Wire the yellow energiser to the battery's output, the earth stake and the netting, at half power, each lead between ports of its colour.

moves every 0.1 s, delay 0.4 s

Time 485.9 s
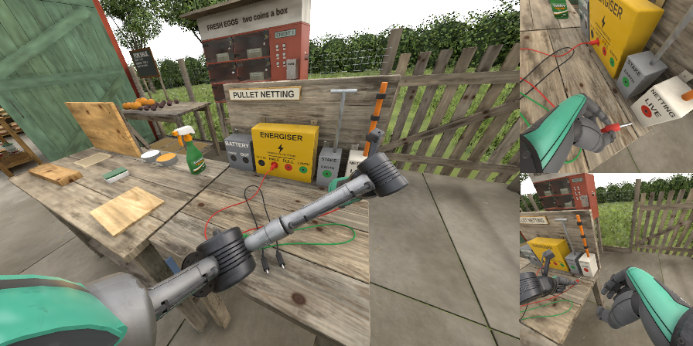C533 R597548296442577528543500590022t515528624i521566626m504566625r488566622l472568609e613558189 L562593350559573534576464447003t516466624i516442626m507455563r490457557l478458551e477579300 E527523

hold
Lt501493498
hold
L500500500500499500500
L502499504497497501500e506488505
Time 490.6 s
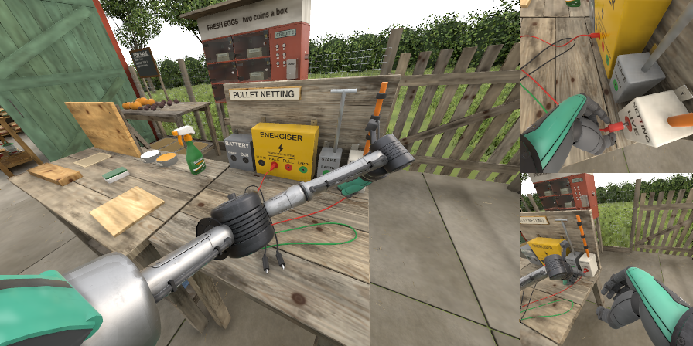C533 R597548296442577528543500590022t515528624i521566626m504566625r488566622l472568609e613558189 L567594360555576536582459460009t515470624i515436625m506457572r490459563l479461558e483562306 E527523

hold
L500499500
Lt500497500i500504500
Lt500496500i500505500
Lt500496500i500505500
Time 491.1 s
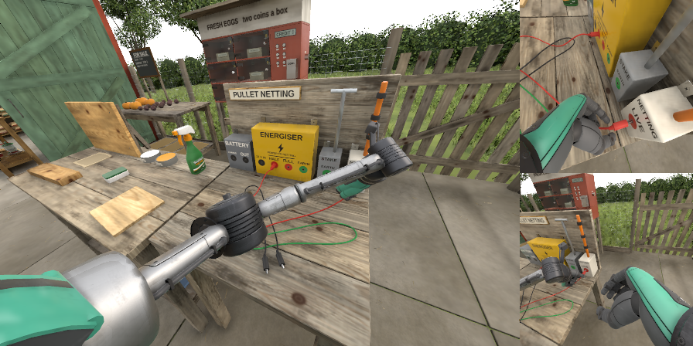C533 R597548296442577528543500590022t515528624i521566626m504566625r488566622l472568609e613558189 L567595359556576535581459458009t515470624i515436625m507457574r490459566l478461559e482562307 E527523

Lt500496500i501505500
Lt500497500i501505500
Lt500497500i501506500
Lt500496500i501506500
Lt500499500i500502499
Lt501494498i501507497m500500499r500500499l501500499
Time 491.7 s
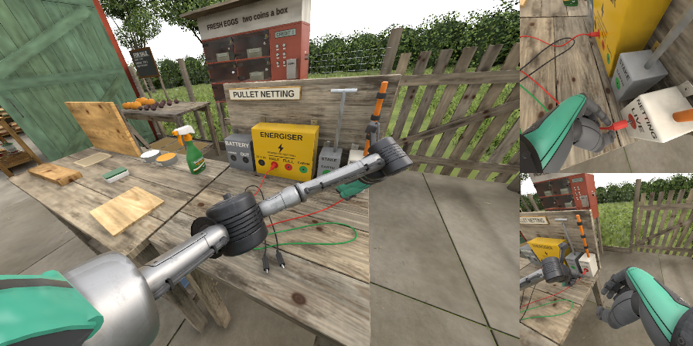C533 R597548296442577528543500590022t515528624i521566626m504566625r488566622l472568609e613558189 L567594359555576535581459458001t515465624i516442626m507457574r490460566l478461559e482562307 E527523

Lt501486495i502515494m500500497r500500497l501500497
L500500501t501482494i503518493
L502499503m500500497r500500497l501500497
L505499505m500500497r500500497l501499498
L507500507i503518493m500500497l501499498
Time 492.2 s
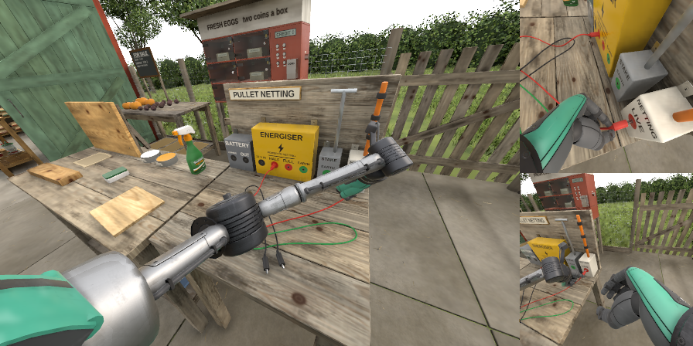C533 R597548296442577528543500590022t515528624i521566626m504566625r488566622l472568609e613558189 L567594359555576535581459458000t515464624i516446626m507457573r490460565l479461559e482562307 E527523

L507500510m500500497r500500497l500500498e507490499
L507499513e507487500
L508500514t502486495m500500497r500499497l500500498e507488499
L506500508
L505499507501501499500m500500497r500499498l500499498
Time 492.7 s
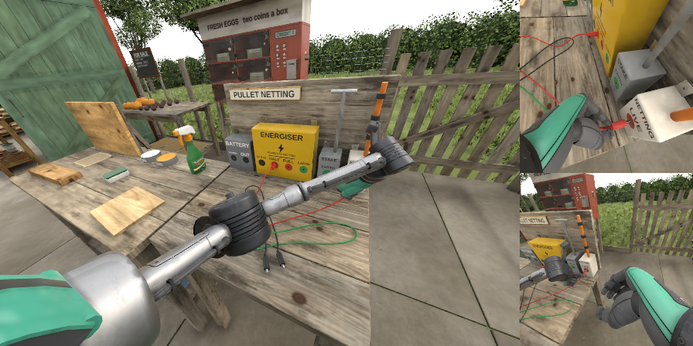C533 R597547296442577528543499590022t515528624i521566626m504566625r488566622l472568609e614558190 L568595360555576534582460459000t514461624i517445626m507457568r490460561l479460555e485560307 E527523

hold
hold
L502500503m500499499r500499499l500499500
L499500499t502491496i500514494m500499501r500499501l500500501
L498501498t501501499i499502498m500500506r500502503l501501505
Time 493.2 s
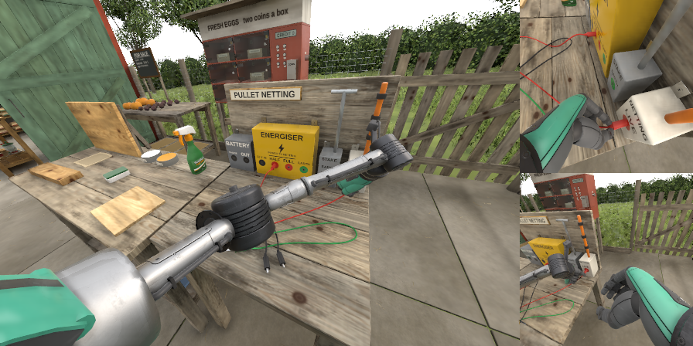C533 R597547296442577528543499590022t515528624i521566626m504566625r488566622l472568609e614558190 L570595362555576534582460459000t514461624i519445626m507457564r490459557l478460552e486557307 E527523

L498499496t500509500i498491499m500500508r500501505l500501504
L493492492t500510501i498488500m500499507r500501504l501501506
L489485488i497487500m500500506r500500503
L486482486i498495500r500500502l501501503
L485479485500501500500t500501500m500501501r500500502
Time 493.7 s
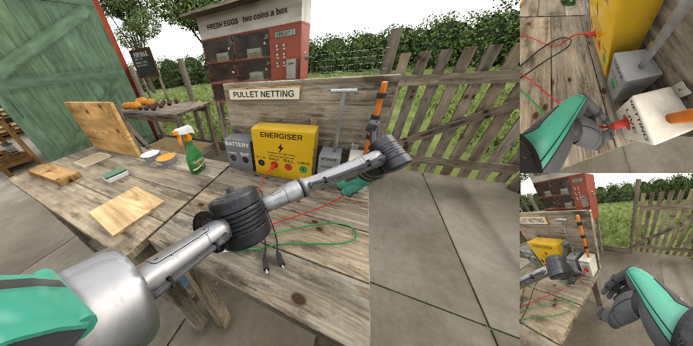C533 R597548296442577528543500590022t515528624i521566626m504566625r488566622l473568609e613558189 L568595361556576534581459458000t516463624i517446625m507456567r490459559l479460554e483559307 E527523

L481475485501504501500i500501500r500500502l500500501
L478471486501508502500r500500502e476495512
L475469488502512503500m499500500r500500502
L472469491503516504500
L471471494503518504500
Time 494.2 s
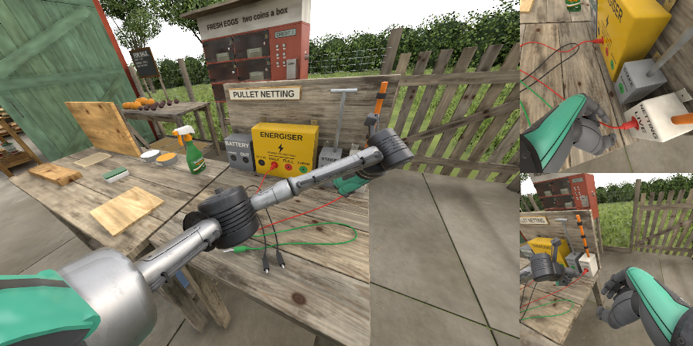C533 R597548296442577528543500590022t515528624i521566626m504566625r488566622l473568609e613558189 L562586355556575534581459457012t515472624i515434625m507456574r490460564l479461559e475560311 E527523

L470471496504518503500
L469472497504518503500
L468473498504518503500e460490506
L467474499504518502500
L466476500504517502500
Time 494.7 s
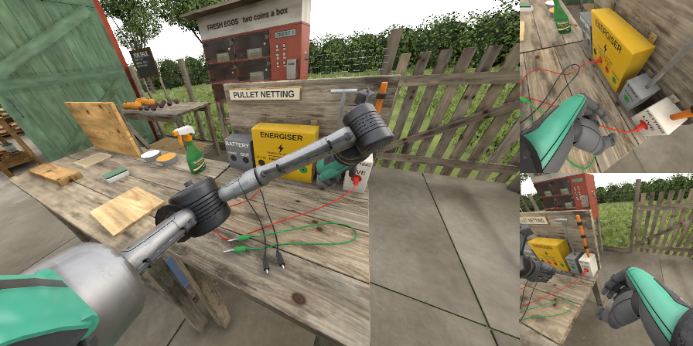C533 R597548296442577528543500590022t515528624i521566626m504566625r488566622l473568609e613558189 L548570350560577523568466436011t515472624i515435625m506457574r490460566l479461560e457558317 E527523

L465479501505517502500
L464480502505518501500
L462482503504518501500
L461485505504518501500
L461487506505518500500e451492481
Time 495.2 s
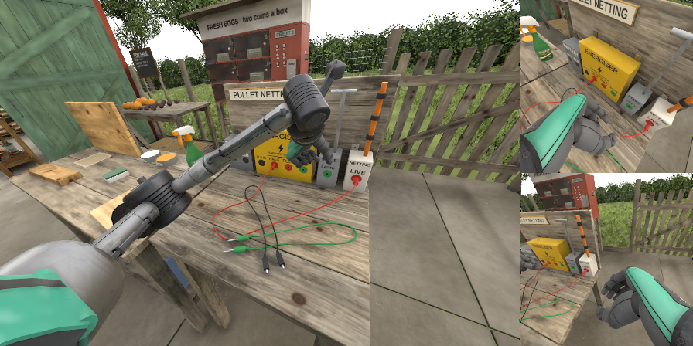C533 R597548296442577528543500590022t515528624i521566626m504566625r488566622l473568609e613558189 L530556349562578509545475414011t515472624i515435625m506456574r490460566l479461560e435554319 E527523

L461489507505518500500
L460492507504518499500
L460495508504518499500
L460496509505517499500
L460497510505517499500
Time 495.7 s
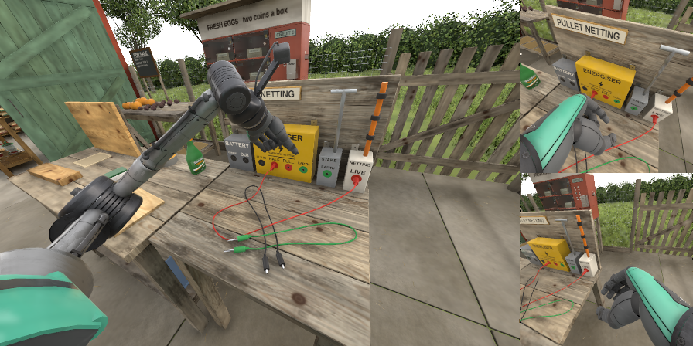C533 R597548296442577528543500590022t515528624i521566626m504566625r488566622l472568609e613558189 L512549351562578497517482403011t515472624i515435625m506456574r490460566l479461560e415552313 E527523

L460500510504518498500
L461502511504518498500
L465503511504518498500
L471503509504518497500
L478503507503515497500
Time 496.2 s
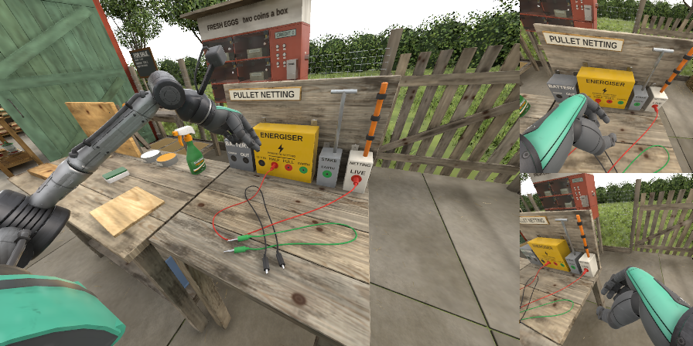C533 R597548296442577528543500590022t515528624i521566626m504566625r488566622l472568609e613558189 L489546356560578482482492402011t515472624i515435625m506456574r490460566l479461560e390543295 E527523

L485503505503510498500
L492502502502505499500
L498500500500502500500
hold
hold
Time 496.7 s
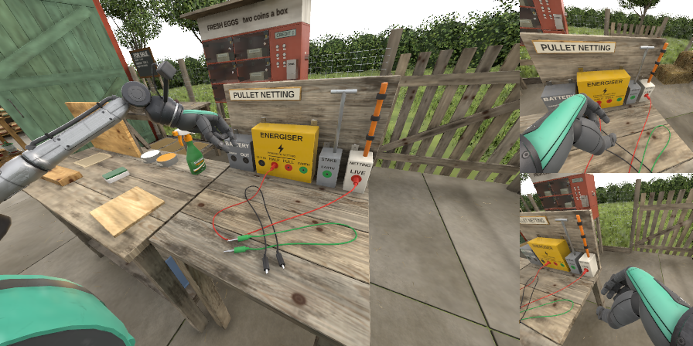C533 R597548296442577528543500590022t515528624i521566626m504566625r488566622l472568609e613558189 L473548361557576470454499411011t515472624i515435625m506456574r490460566l479461560e385538290 E527523

hold
B499505500
B498514500
B496525500
B495534500
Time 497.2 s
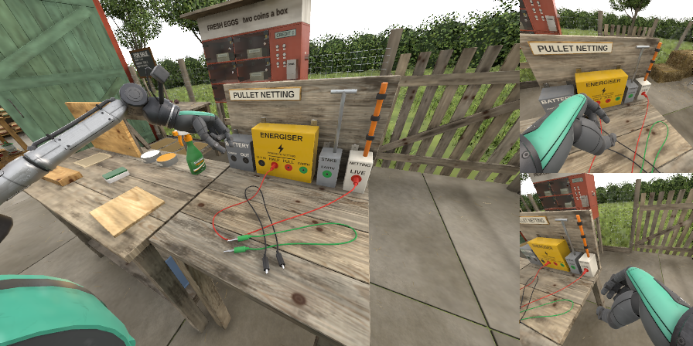C533 R597548296442577528543500590022t515528624i521566626m504566625r488566622l473568609e613558189 L472548361556576468451500413011t515472624i515435625m506456574r490460566l479461560e385538290 E527523

B493542500
B492547500
B492551500
B492554500
B492555499
